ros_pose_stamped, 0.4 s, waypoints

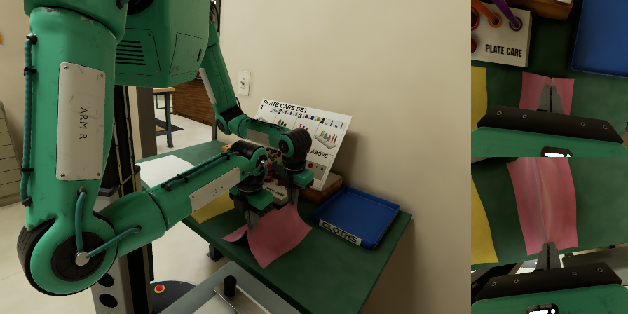R 329 -65 81, 12 16 -98, 79 -61 0, 2. L 449 87 81, 13 16 -98, 79 -61 0, 2. Base. Camera 336 -643 507, -10 92 -38, 99 13 6
right_pose: {position: {x: 0.3292, y: -0.0651, z: 0.0808}, orientation: {x: -0.893, y: -0.438, z: -0.090, w: 0.044}}
right_gripper: {position: 0.0021}
left_pose: {position: {x: 0.4492, y: 0.0873, z: 0.0805}, orientation: {x: -0.893, y: -0.438, z: -0.093, w: 0.046}}
left_gripper: {position: 0.0022}
base: {forward: 0.0000, left: 0.0000, turn_left: 0.000}

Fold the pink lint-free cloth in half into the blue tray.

right_pose: {position: {x: 0.3323, y: -0.0674, z: 0.1294}, orientation: {x: -0.891, y: -0.442, z: -0.093, w: 0.043}}
right_gripper: {position: 0.0000}
left_pose: {position: {x: 0.4511, y: 0.0849, z: 0.1301}, orientation: {x: -0.892, y: -0.439, z: -0.095, w: 0.045}}
left_gripper: {position: 0.0000}
base: {forward: 0.0001, left: 0.0000, turn_left: -0.001}
